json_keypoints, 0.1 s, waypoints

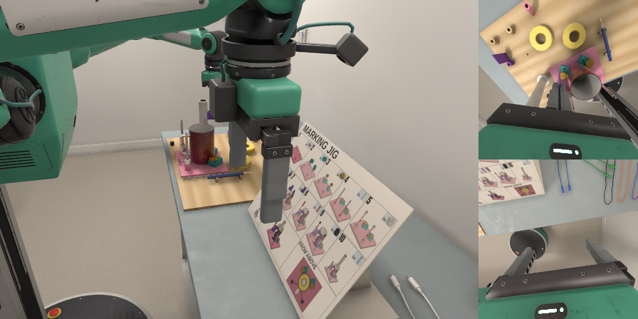R 424 -549 384, 0 0 -100, 0 -100 0, 110. L 566 286 207, 1 0 -100, -61 -79 -1, 2. Base. Camera 313 -871 579, 26 86 -44, 96 -27 2
{"right": {"points": [424.6, -548.8, 504.3, 424.4, -483.6, 384.4, 424.4, -613.6, 384.2]}, "left": {"points": [564.9, 285.4, 327.2, 559.1, 277.2, 207.2, 572.2, 294.4, 207.3]}, "base": [0.0, 0.0, 0.000]}

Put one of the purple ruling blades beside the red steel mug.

{"right": {"points": [424.5, -548.7, 504.3, 424.4, -483.6, 384.4, 424.4, -613.6, 384.3]}, "left": {"points": [527.9, 276.0, 343.0, 521.1, 269.6, 222.9, 535.9, 283.3, 223.0]}, "base": [0.0, -0.7, -0.001]}
